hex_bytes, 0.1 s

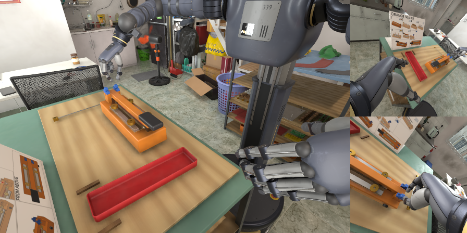R -260 277 738, 0 100 0, -79 0 -62, 5, tips 15 32 123, 16 60 124, 6 44 73, -10 40 65, -21 39 59. L 148 186 214, -19 57 80, 92 -18 34, 96, tips 15 12 123, 21 -106 124, 4 -106 125, -13 -107 122, -28 -104 102. Base. Camera 441, -2 54 84, 100 3 0

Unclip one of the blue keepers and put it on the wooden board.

800800800800800800DE0800800800800800800800800800800800800800800800800800800800800800000800800800800800800800800800800800800800800800800800800
